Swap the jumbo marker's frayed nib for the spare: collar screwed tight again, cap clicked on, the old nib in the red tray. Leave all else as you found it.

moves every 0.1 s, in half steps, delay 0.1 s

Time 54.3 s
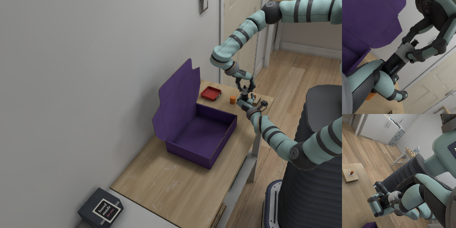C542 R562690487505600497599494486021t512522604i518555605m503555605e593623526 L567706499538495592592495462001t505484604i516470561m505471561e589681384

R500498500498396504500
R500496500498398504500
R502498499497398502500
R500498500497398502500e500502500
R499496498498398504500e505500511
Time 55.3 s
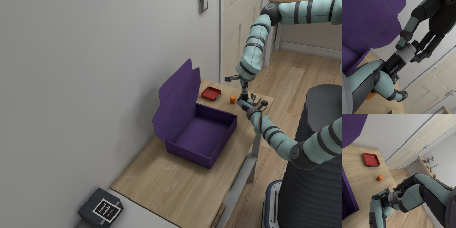C542 R561690487505600498522501598021t513522604i518555605m503555605e592624523 L567706499538496592592495462001t505484604i516470561m505471560e589681384

Rt502517495i500489497m500494498
Rt500504499i500497499m500499499
Rt500499500i500501500m500501500
R502498499500504500500t500499500i499501500m500502500
R502498499502522499500t500499500i499502500m500502500
R503496498503548498500t500498500i500502500m500503500
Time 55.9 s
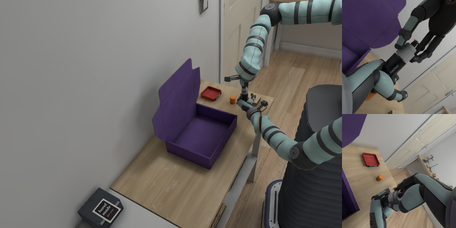C542 R561690487505600498525501597025t513519605i518557605m503557605e592624522 L567706499538495592592495462001t505484604i516470561m505471560e589681384

R504496499504576499500t500494500i500507500m500506500
R504498499504596499500t500493500i500508500m500507500
R502496499506602498500t500495500i500505500
R502496499506604498500t500498500
R503496501504606499500
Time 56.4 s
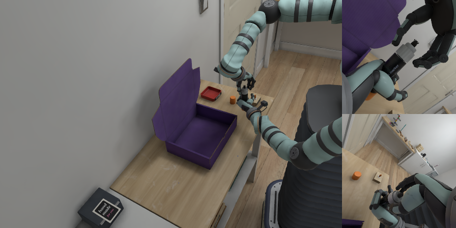C542 R562690487505600499588496547039t513513605i518565606m503565605e588618518 L567706499538495592592495462001t505484604i516470561m505471560e589681384

R504496502504604499500t500501500
R504496499504604499500
R503498498503604498500e535518554
R503498498503604498500e550534565
R504498499504604499500
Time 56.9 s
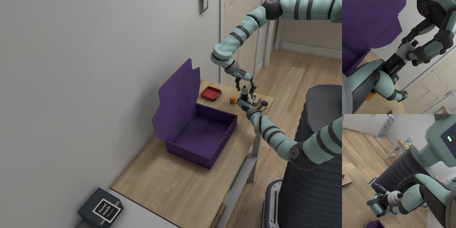C542 R562690487505600499580495440039t513514605i518565606m503565605e597621531 L567706499538495592592495462001t505484604i516470561m505471560e589681384

R504498499504604499500
R503496498504604499500
R503496498504604499500
R503498498504606499500e556470546
R502498496507606500500
